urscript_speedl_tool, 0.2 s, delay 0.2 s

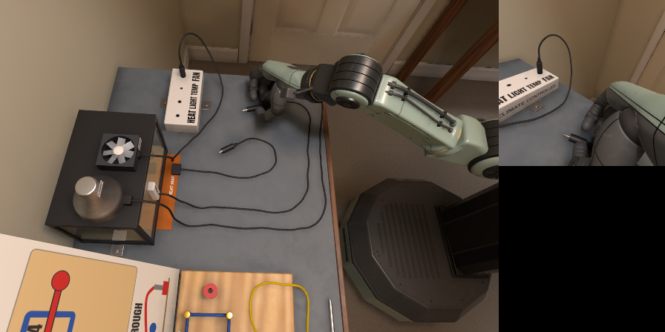R 61 594 427, -40 91 -12, -29 0 96, 9, tips 22 36 128, 24 76 130, 8 53 90, -14 48 80. Camera 1423, 7 90 42, 100 -8 0

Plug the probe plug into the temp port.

speedl(in_tool([-0.002, 0.002, 0.008, 0.00, 0.00, 0.00]), a=5)
rq_move(235)
set_thumb([0.000, 0.000, 0.000])
set_index([0.000, 0.000, 0.000])
set_middle([0.000, 0.000, 0.000])
set_ring([0.000, 0.000, 0.000])
